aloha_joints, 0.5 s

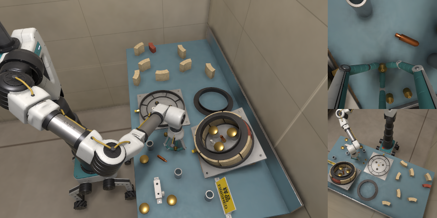R joints 63 42 -92 92 68 -71 -73, 573 -230 17, 0 0 -100, -60 80 0, 19, tips 0 -15 199, 14 8 199, -13 8 199. Torso joints 486. Base. Camera 448 -791 1086, 8 62 -78, 98 -18 -4
[1.104, 0.733, -1.605, 1.598, 1.191, -1.246, -1.273, 0.11, 0.000, -0.015, 0.199, 0.014, 0.008, 0.199, -0.013, 0.008, 0.199, 0.486, 0.000, 0.000, 0.000]

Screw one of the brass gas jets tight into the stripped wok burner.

[1.213, 0.694, -1.642, 1.731, 1.236, -1.327, -1.589, 0.02, 0.000, -0.007, 0.196, 0.004, 0.003, 0.195, -0.002, 0.000, 0.195, 0.485, 0.000, 0.000, 0.000]
